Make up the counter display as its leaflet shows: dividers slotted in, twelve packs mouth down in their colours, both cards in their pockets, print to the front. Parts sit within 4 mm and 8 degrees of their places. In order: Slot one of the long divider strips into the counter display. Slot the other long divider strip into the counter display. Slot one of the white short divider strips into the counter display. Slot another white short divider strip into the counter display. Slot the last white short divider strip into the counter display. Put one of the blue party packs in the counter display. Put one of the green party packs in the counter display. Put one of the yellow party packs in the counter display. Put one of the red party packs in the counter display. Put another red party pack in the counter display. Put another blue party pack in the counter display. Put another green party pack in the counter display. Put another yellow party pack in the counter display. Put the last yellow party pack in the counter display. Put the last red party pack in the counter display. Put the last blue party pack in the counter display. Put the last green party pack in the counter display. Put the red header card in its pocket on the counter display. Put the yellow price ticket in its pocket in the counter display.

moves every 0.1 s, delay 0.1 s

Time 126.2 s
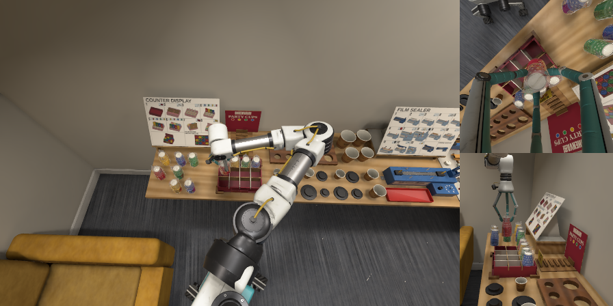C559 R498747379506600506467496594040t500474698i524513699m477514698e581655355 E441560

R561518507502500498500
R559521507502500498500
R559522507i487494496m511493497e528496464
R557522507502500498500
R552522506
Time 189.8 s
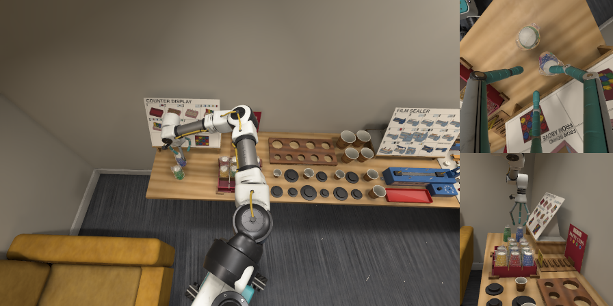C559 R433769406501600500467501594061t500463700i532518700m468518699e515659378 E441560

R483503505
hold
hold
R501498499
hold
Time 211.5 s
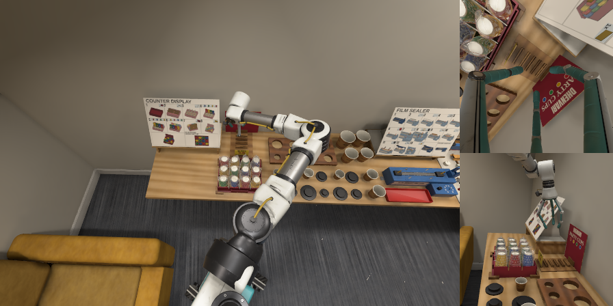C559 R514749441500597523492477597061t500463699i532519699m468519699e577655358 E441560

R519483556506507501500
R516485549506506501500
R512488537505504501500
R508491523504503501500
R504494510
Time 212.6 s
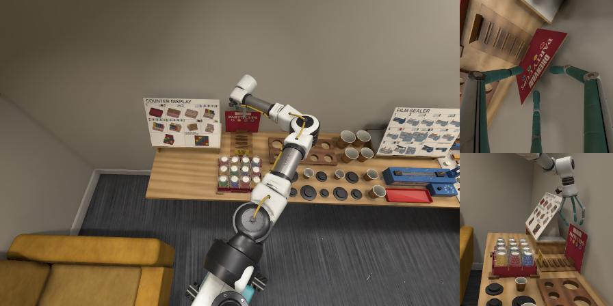C559 R521742465500595531502469595061t500463699i532519699m468519699e568655363 E441560

R511498500500501500500 B497503506
R517498501500502500500 B496504510
R524498502500504500500 B495506514
R528498504500504499500 B494508517
R532498504500505499500 B492509519
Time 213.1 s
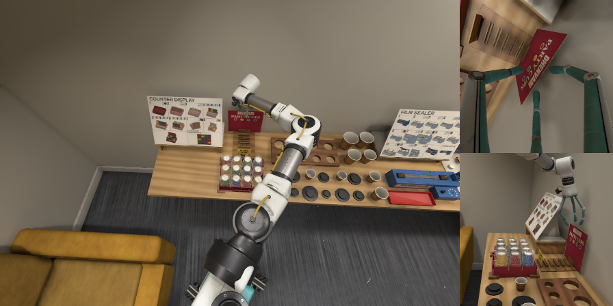C559 R526742466501595531504469595061t500463699i532519699m468519699e569655362 E441560

R536497504500505500500 B491509521
R540498504500505500500 B491510522
R543498505500505500500 B491510523
R543499505500506500500 B491510524
R541498504500506500500 B491510524
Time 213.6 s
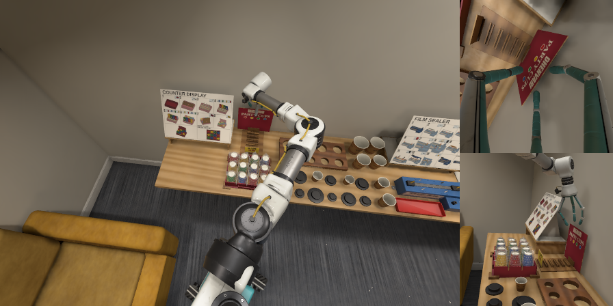C559 R542742469504595530511469595061t500463699i532519699m468519699e572654360 E441560

R541499503500505500500 B491510522
R538498502500505500500 B492509521
R535498500501505500500e498503501 B493508519
R531498500e497506501 B494508517
R526499499500503499500 B494507514
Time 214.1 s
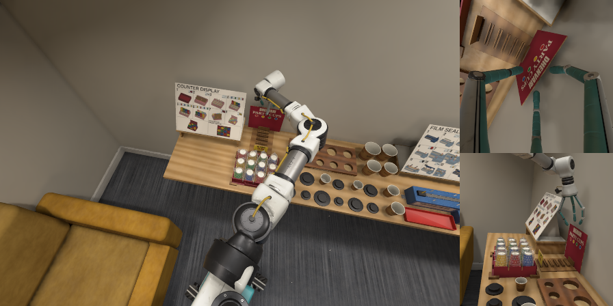C559 R559742472506595530519469593061t500463699i532519699m468519699e574654360 E441560

R520498498500502500500 B496505511
R513499498500502500500 B497503507
R507499499
hold
hold
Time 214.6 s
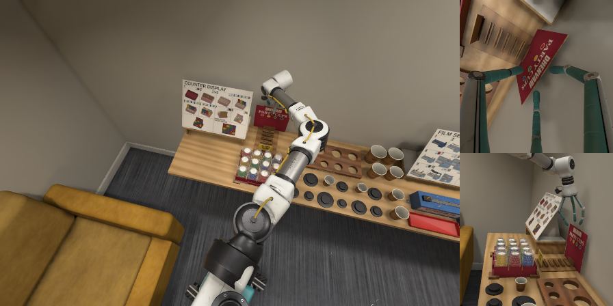C559 R568742473507595530522469593061t500463699i532519699m468519699e575655359 E441560

hold
hold
R500501500t500501500i499499500m501499500
R501505503t500506500i494496500m506496500
R501509506t500511500i490494500m510494500
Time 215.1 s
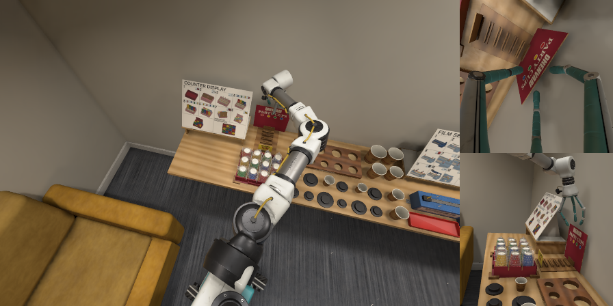C559 R568742473507595530522469593061t500463699i532519699m468519699e575655359 E441560

R501511507t500511500i490494500m510494500
R502510506t500511500i490494500m510494500
R502508504t500506500i496498500m504498500
R501507501i495497499m505497499
R500505498500501499500i499499500m501499500
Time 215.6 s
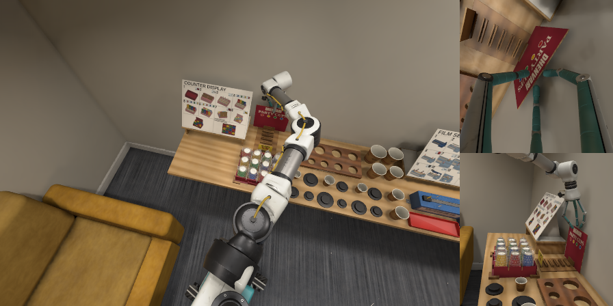C559 R569747476507595530522469593030t500478699i519511699m482511699e569656363 E441560

R499503494t500503501i497498501m503498501
R497501490i498499501m502499501
R497499487t500499500i500501500m500501500
R497498487t500505499i493496498m507496498
R499495490t500502500i499499500m501499500
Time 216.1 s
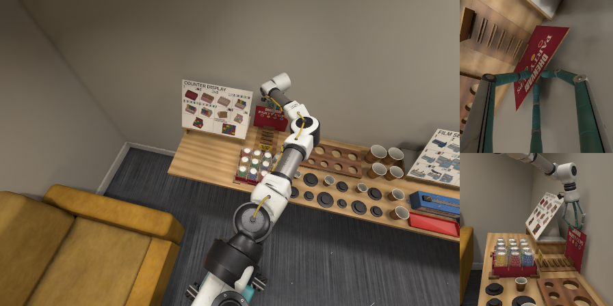C559 R569749475508595530522469592025t500480699i516510699m484510699e571656362 E441560

R499492495
R501492501m498501501
R502494506i502501500
Ri501501500
R500498502
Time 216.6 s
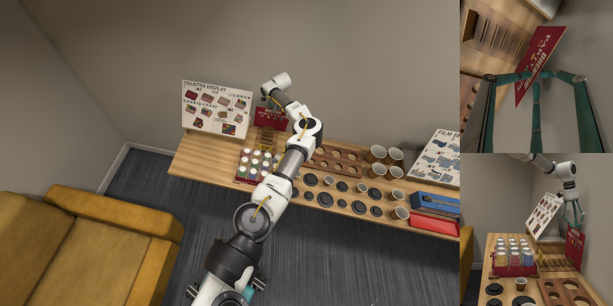C559 R569747476508595530522469592021t500483700i515509699m485509700e569656363 E441560

hold
R500498496
hold
hold
hold
hold
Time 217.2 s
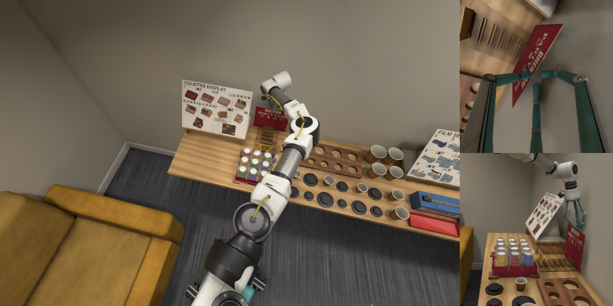C559 R569747477508595530522469592022t500483700i515509699m485509700e569656363 E441560

R500498495
hold
hold
hold
R499504496
R499509496
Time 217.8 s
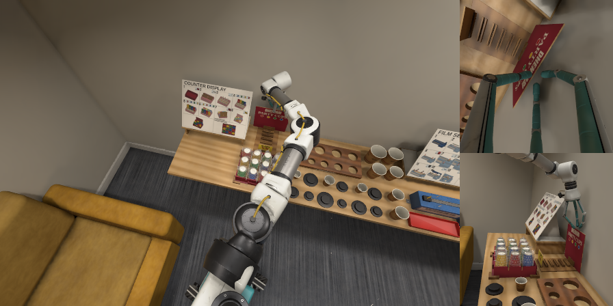C559 R569747476508595530522469592022t500483700i515509699m485509700e569656363 E441560

R499512496
R499511497
R500507496
hold
hold
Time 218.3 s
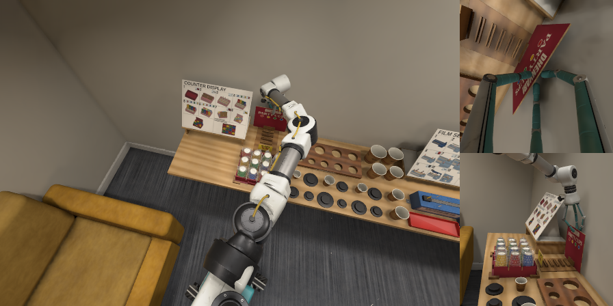C559 R569752477508595530522469592022t500483700i515509699m485509700e567656364 E441560

hold
Rt500503500i498499500m503498500
Rt500505500i496498500m505497500
Rt500505500
Rt500505500i496497500m505497500
Rt500505500i496497500m505497500
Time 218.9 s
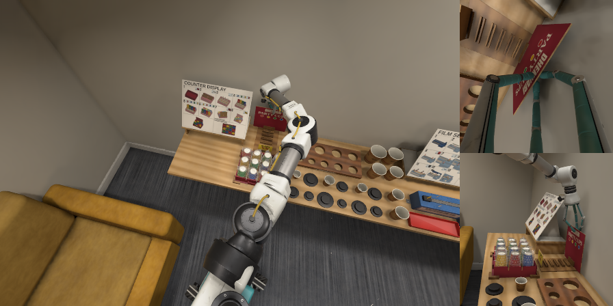C559 R569752476508595530522469592012t500488700i512507699m490506700e567656364 E441560

Rt500505500i496497500m505497500
Rt500501500i496498500m505497500
Ri495497500m505496499
Ri495497500
Ri495497500
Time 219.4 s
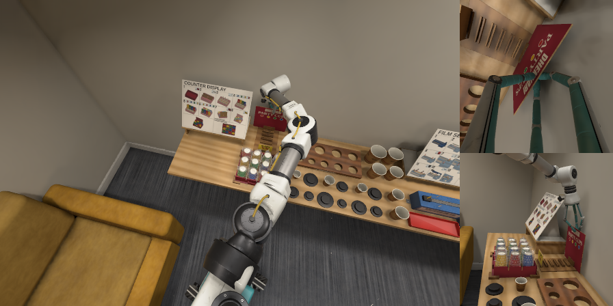C559 R569752476508595530522469592003t500490700i506504700m495503700e567656364 E441560

R499497495t500511496i490494495m512492494
R498490494t500520492i479488488m523486488
R498482490500500501500t500527488i470483482m532481481
R496473482i471483483
R494467471
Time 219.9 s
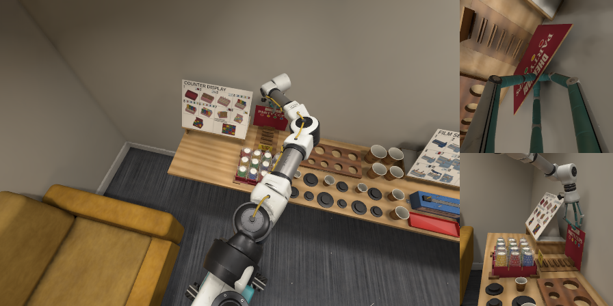C559 R569747474507595530523469592000t500493698i504503699m496503699e572655361 E441560

R491465462498499500500e531499475
R489465456496499501500
R487468452493500502500
R486471448492500502500
R484477445492500502500
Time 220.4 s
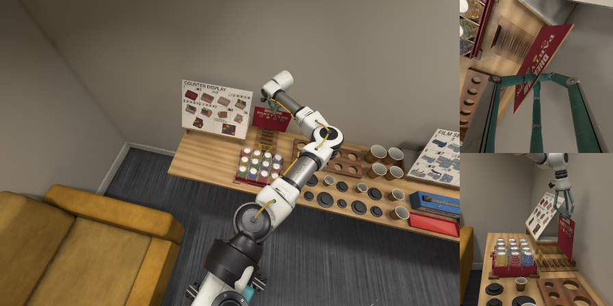C559 R565735459506596526523473594000t500493698i504503699m496503699e584654351 E441560

R482483443493500502500e521499478
R481491444e520501476
R481497447e519502476
R484500457
R488501468
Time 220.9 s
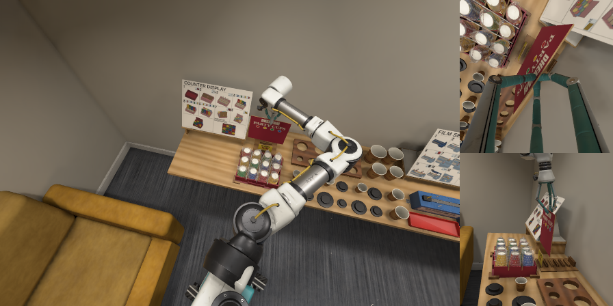C559 R557730436505598520523480595000t500493698i504503699m496503699e595653339 E441560

R493501482
hold
hold
hold
hold
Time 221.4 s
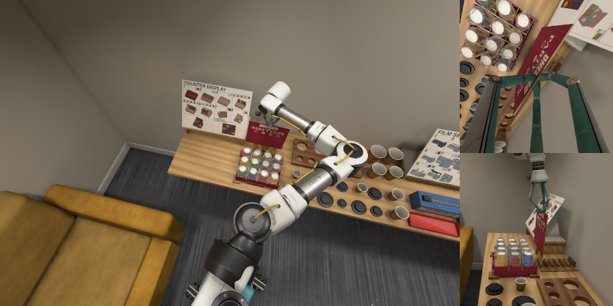C559 R555730430504598519523481595000t500493698i504503699m496503699e598653335 E441560

R499498499
hold
R499498500
R499498501
hold
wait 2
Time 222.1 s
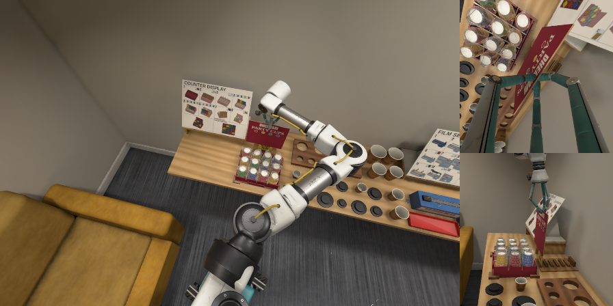C559 R555730430504598519523481595000t500493698i504503699m496503699e597653335 E441560

R497500488500500499500
R496504479500499498500
R496512475
R498519479e505504493
R499523488
